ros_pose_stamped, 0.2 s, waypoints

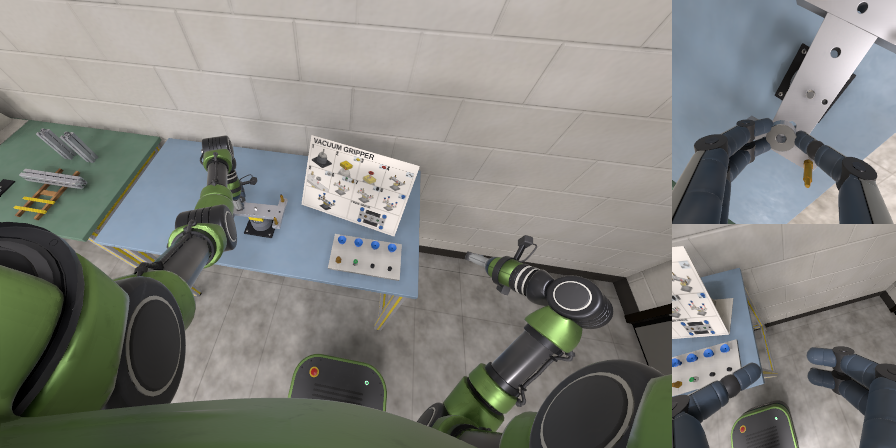R 443 -329 332, 59 -13 -80, -20 -98 1, 44, tips 0 -31 129, 12 30 131, -12 30 131. L 627 467 157, 20 11 -97, -89 -40 -23, 21, tips 0 18 144, 12 -20 146, -12 -19 146. Base. Camera 102 13 969, 51 9 -85, 18 -98 0
right_pose: {position: {x: 0.4430, y: -0.3291, z: 0.3318}, orientation: {x: 0.943, y: -0.096, z: 0.318, w: 0.036}}
right_gripper: {position: 0.0438}
right_thumb: {thumb_x: 0.0000, thumb_y: -0.0309, thumb_z: 0.1293}
right_index: {index_x: 0.0115, index_y: 0.0299, index_z: 0.1308}
right_middle: {middle_x: -0.0115, middle_y: 0.0301, middle_z: 0.1310}
left_pose: {position: {x: 0.6272, y: 0.4674, z: 0.1574}, orientation: {x: -0.835, y: 0.537, z: -0.054, w: 0.103}}
left_gripper: {position: 0.0210}
left_thumb: {thumb_x: 0.0000, thumb_y: 0.0185, thumb_z: 0.1439}
left_index: {index_x: 0.0115, index_y: -0.0199, index_z: 0.1464}
left_middle: {middle_x: -0.0115, middle_y: -0.0195, middle_z: 0.1464}
base: {forward: 0.0000, left: 0.0000, turn_left: 0.000}

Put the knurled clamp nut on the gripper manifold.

right_pose: {position: {x: 0.4429, y: -0.3291, z: 0.3318}, orientation: {x: 0.943, y: -0.096, z: 0.318, w: 0.036}}
right_gripper: {position: 0.0437}
right_thumb: {thumb_x: 0.0000, thumb_y: -0.0307, thumb_z: 0.1292}
right_index: {index_x: 0.0115, index_y: 0.0300, index_z: 0.1308}
right_middle: {middle_x: -0.0115, middle_y: 0.0302, middle_z: 0.1310}
left_pose: {position: {x: 0.6255, y: 0.4602, z: 0.1616}, orientation: {x: -0.929, y: 0.359, z: -0.040, w: 0.078}}
left_gripper: {position: 0.0062}
left_thumb: {thumb_x: 0.0000, thumb_y: -0.0066, thumb_z: 0.1329}
left_index: {index_x: 0.0115, index_y: 0.0037, index_z: 0.1368}
left_middle: {middle_x: -0.0115, middle_y: 0.0037, middle_z: 0.1372}
base: {forward: -0.0001, left: -0.0002, turn_left: 0.000}
